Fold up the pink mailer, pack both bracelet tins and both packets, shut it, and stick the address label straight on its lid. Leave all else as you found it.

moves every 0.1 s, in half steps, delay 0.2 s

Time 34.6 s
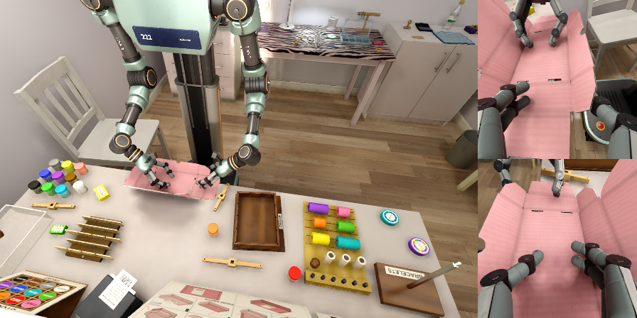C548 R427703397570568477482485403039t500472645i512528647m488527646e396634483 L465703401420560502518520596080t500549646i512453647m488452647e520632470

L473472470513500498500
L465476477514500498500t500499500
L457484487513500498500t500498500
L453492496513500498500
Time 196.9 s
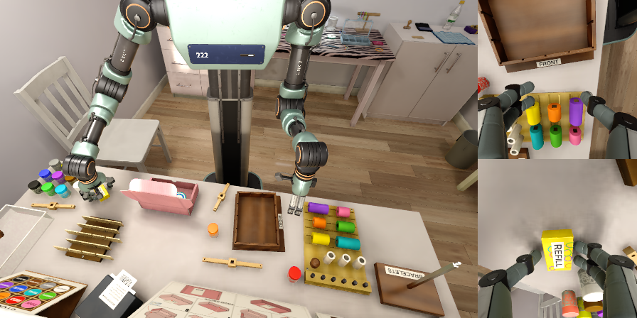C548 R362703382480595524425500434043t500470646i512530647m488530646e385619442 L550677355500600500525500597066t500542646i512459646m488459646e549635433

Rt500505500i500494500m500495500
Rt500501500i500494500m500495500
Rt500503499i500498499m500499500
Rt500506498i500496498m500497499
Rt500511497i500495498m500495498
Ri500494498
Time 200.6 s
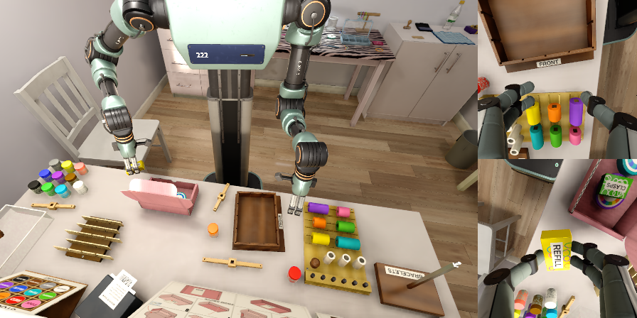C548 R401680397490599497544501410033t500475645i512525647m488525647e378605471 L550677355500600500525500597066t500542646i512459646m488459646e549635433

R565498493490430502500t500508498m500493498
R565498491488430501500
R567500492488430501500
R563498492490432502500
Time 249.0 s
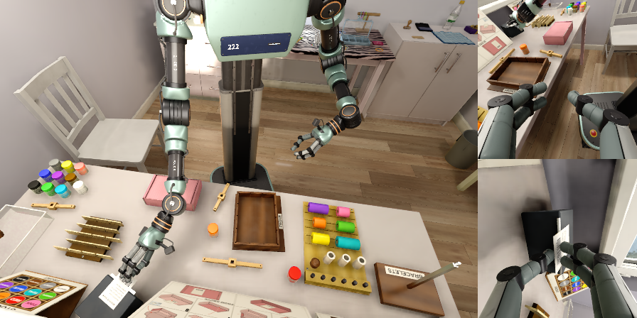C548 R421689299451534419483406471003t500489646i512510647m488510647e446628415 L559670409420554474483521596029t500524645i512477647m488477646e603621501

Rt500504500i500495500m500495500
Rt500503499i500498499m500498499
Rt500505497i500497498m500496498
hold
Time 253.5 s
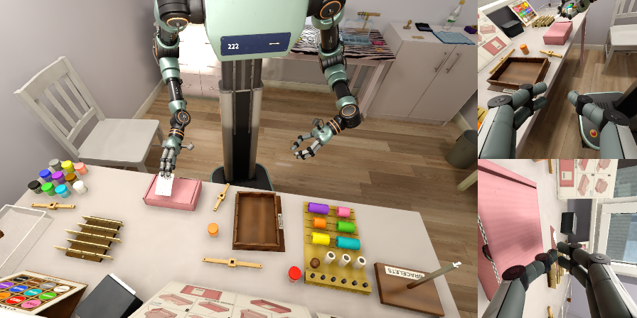C548 R433678386487535407495406466000t500493646i512507647m488506647e425608500 L559670409420554474483521596029t500524645i512477647m488477646e602621501

hold
hold
R499498497
R497498496
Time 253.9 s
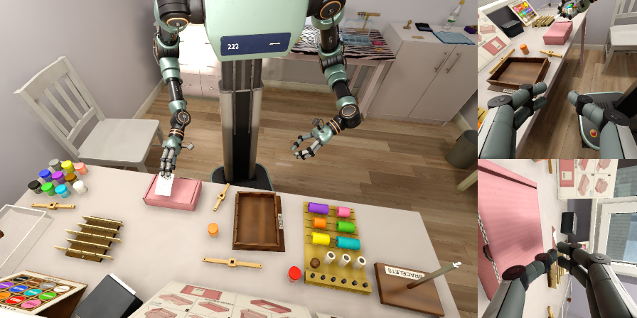C548 R433678386487535407495406466000t500493646i512507647m488506647e425608500 L559670409420554474483521596029t500524645i512477647m488477646e602621501

hold
hold
hold
R500512504
R500526509502500501500
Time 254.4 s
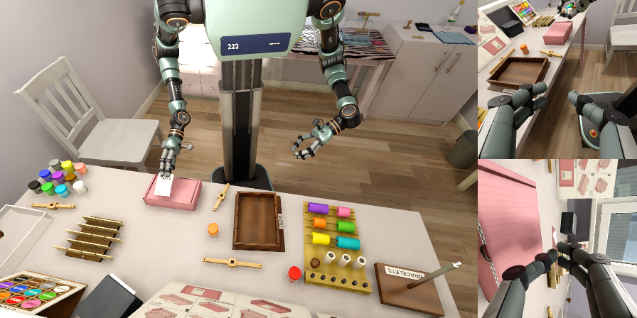C548 R432678386487535407495406466000t500493646i512507647m488506647e424608500 L559670409420554474483521596029t500524645i512477647m488477646e603621501

R501534512504500500500
R501532512510500498500
R500526509517500498500
R499520506524500497500
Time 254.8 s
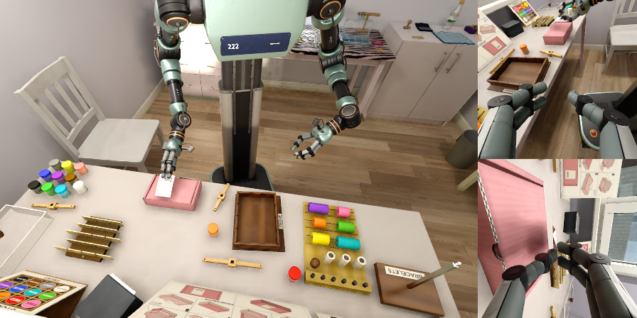C548 R432683388487537408495407464000t500493646i512507647m488506647e426610500 L559670409420554474483521596029t500524645i512477647m488477646e603621501

R499518506527500496500
R502520505527500496500
R503518506522500496500
R503512504
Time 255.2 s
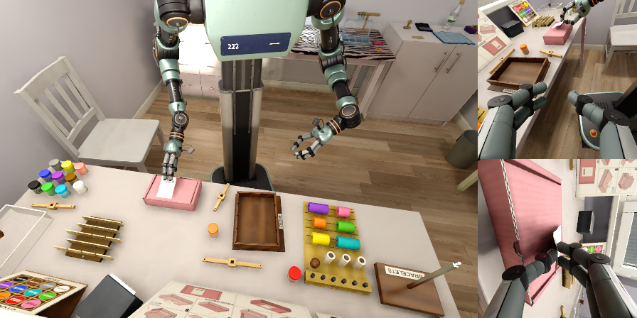C548 R432688389488552415493414449000t500493646i512507647m488506647e424609499 L559670409420554474483521596029t500524645i512477647m488477646e603621501

R501504503505498498500
hold
hold
hold
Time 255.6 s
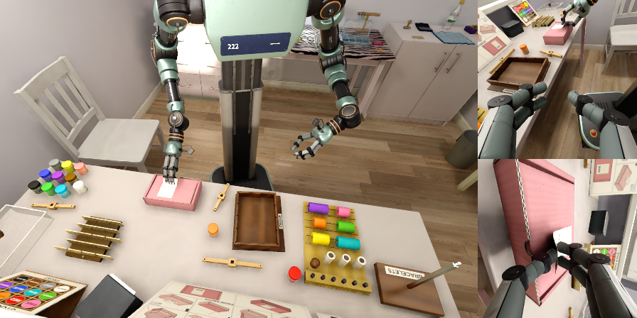C548 R433691390489559420492419442000t500493646i512507647m488506647e422609498 L559670409420554474483521596029t500524645i512477647m488477646e603621501

hold
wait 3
R499498502509502500500t500503498i500496498m500496498
R500496500519502499500t500501500i500499500m500499500
R500496500524502497500t500499500i500501500m500501500
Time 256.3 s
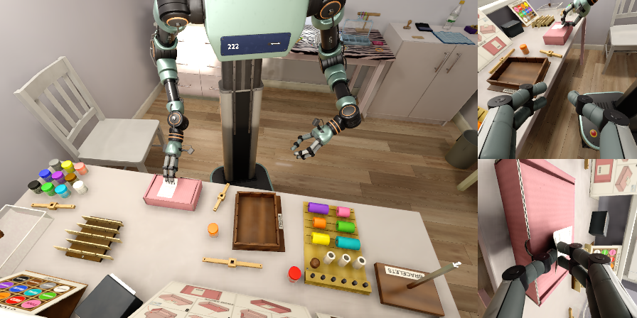C548 R433691390489560421492420440000t500493646i512507647m488506647e422608498 L559670409420554474483521596029t500524645i512477647m488477646e603621501

R499496497530502495500t500498500i500503500m500503500
R499496493537502494500t500496500i500504500m500504500
R499498488544500494500t500494500i500506500m500506500
R500500487552500491500t500489500i500508500m500509500
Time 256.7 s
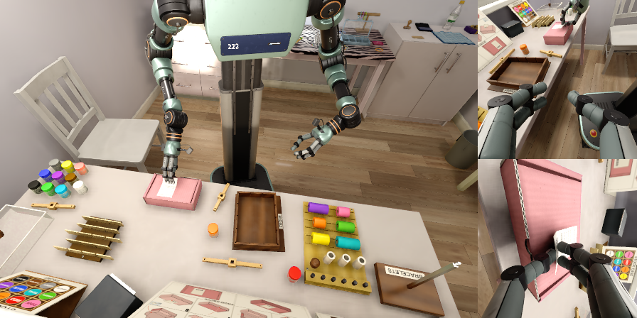C548 R433690390489573432489432428000t500491646i512508647m488508647e418608496 L559670409420554474483521596029t500524645i512477647m488477646e603621501

R498500486557500489500t500490500
R498500486559500490500t500492499
R498502486558500492500t500494500
R498504487554500492500t500496500
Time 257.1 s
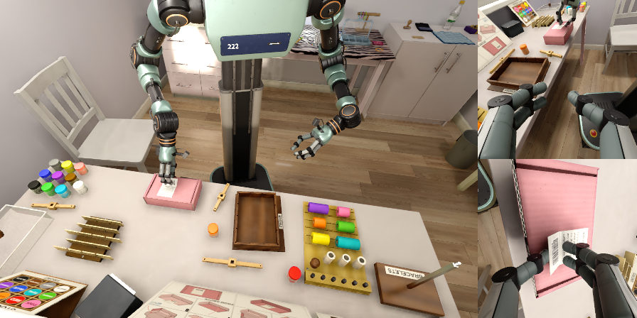C548 R432691388495595469486468406018t500481645i512516647m488516647e404612475 L559670409420554474483521596029t500524645i512477647m488477646e602621501

R499502488549500492500
R499502493541500494500t500501500
R501502498532500494500
R500504500522500496500t500503500
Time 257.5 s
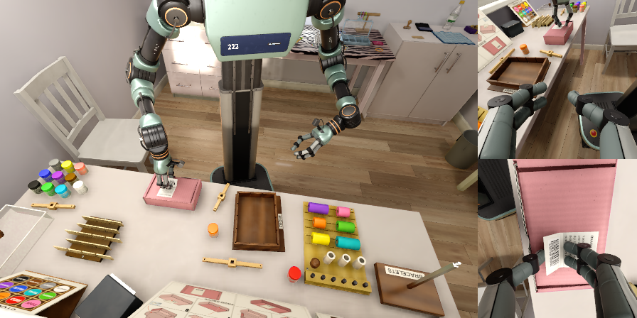C548 R432691386500600503486503401023t500477645i512517647m488517647e407619458 L559670409420554474483521596029t500524645i512477647m488477646e603621501

R499506502517502498500t500504499i500495499m500495499
R501508503t500509497i500491497m500491497
Rt500513495i500489496m500489496
Rt500510496i500493497m500493497
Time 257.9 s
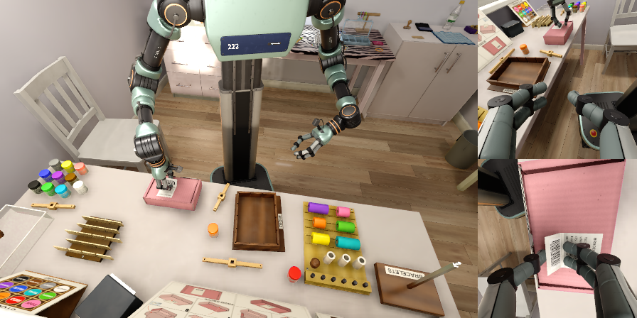C548 R432692386502599516485516402016t500480645i512513646m488513646e410622452 L559670409420554474483521596029t500524645i512477647m488477646e602621501

Rt500504500i500497500m500498500
R499504502500500500500t500486501i500501500m500501500
Rt500483503
Rt500483502i500501500
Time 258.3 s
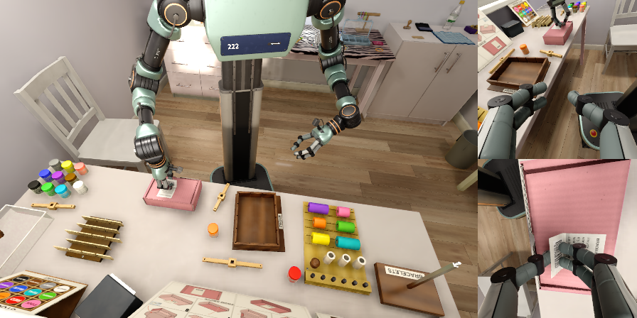C548 R432692386502599516486516402008t500484643i512510645m488509644e410622452 L559670409420554474483521596029t500524645i512477647m488477646e602621501

Rt500481502
Rt500481501m500501501
Rt500482500
Rt500485498
